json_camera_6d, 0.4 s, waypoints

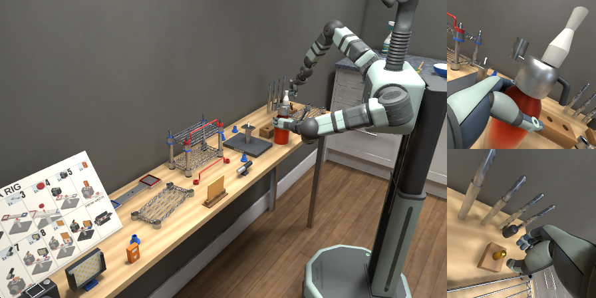R 403 -308 2211, -2 87 49, -26 -48 84, 31, tips 13 17 105, 17 61 105, 4 61 106, -10 62 102. L 293 -146 1900, 4 -23 97, 100 3 -3, 69, tips 14 2 105, 18 -81 106, 4 -79 107, -10 -81 104. Base. Camera 914, 1 -87 -49
{"right": {"position": [0.403, -0.308, 2.211], "rotation": [-0.965, 0.111, -0.236, -0.260, -0.475, 0.840], "gripper": 0.031, "thumb": [0.013, 0.017, 0.105], "index": [0.017, 0.061, 0.105], "middle": [0.004, 0.061, 0.106], "ring": [-0.010, 0.062, 0.102]}, "left": {"position": [0.293, -0.146, 1.900], "rotation": [0.026, -0.972, -0.235, 0.999, 0.034, -0.033], "gripper": 0.069, "thumb": [0.014, 0.002, 0.105], "index": [0.018, -0.081, 0.106], "middle": [0.004, -0.079, 0.107], "ring": [-0.010, -0.081, 0.104]}, "base": [0.000, 0.000, 0.000]}

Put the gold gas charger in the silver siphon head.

{"right": {"position": [0.395, -0.267, 2.232], "rotation": [-0.965, 0.112, -0.236, -0.260, -0.475, 0.841], "gripper": 0.031, "thumb": [0.013, 0.017, 0.104], "index": [0.017, 0.061, 0.105], "middle": [0.004, 0.061, 0.106], "ring": [-0.011, 0.062, 0.102]}, "left": {"position": [0.293, -0.146, 1.900], "rotation": [0.026, -0.971, -0.236, 0.999, 0.034, -0.032], "gripper": 0.055, "thumb": [0.012, -0.034, 0.104], "index": [0.016, -0.067, 0.108], "middle": [0.004, -0.064, 0.105], "ring": [-0.010, -0.071, 0.104]}, "base": [0.000, 0.000, 0.000]}
